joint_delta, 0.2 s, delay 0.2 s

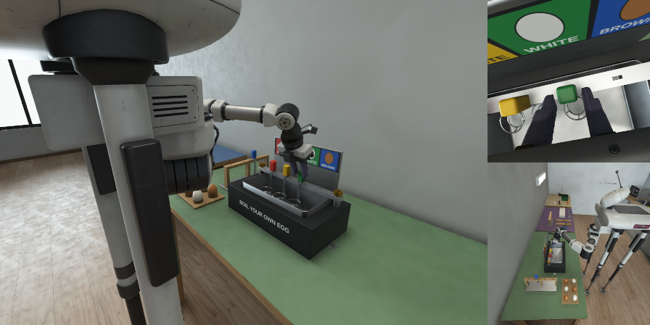R joints -70 101 84 131 98 76 -62, 687 18 969, 40 -1 -92, -3 -100 0, 32. Torso joints 628. Base. Camera 46 -418 1275, 62 71 -33, 76 -66 -1

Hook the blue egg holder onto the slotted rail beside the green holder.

R433535398503391550510505 B500500500
